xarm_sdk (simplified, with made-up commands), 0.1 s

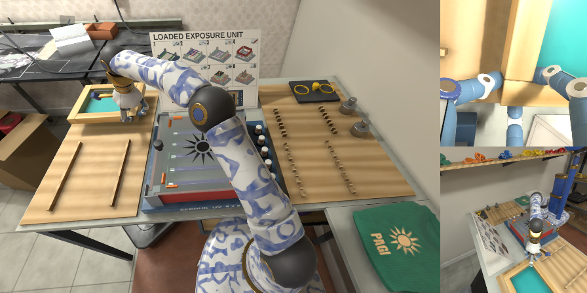R 575 428 70, 20 20 -96, 94 -32 13, 29, tips 0 -20 145, 23 13 147, -18 12 146. Base. Head -5 53. Camera 14 145 580, 60 -5 -80, -9 -100 0
arm.set_servo_cartesian([574.8, 428.0, 70.4, 172.4, -14.5, 73.2])
arm.set_gripper_position(175)
arm.move_thumb(0.0, -19.9, 144.8)
arm.move_index(23.0, 12.9, 147.0)
arm.move_middle(-17.9, 12.2, 145.8)
base.move(0.0, 0.0, 0.0)
head.move(-4.9, 53.1)

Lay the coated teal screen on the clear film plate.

arm.set_servo_cartesian([567.0, 428.0, 80.1, 172.1, -15.2, 73.2])
arm.set_gripper_position(227)
arm.move_thumb(0.0, 19.6, 115.2)
arm.move_index(-26.0, -15.1, 94.0)
arm.move_middle(27.0, -15.9, 95.8)
base.move(0.1, 0.0, 0.0)
head.move(-5.1, 53.0)
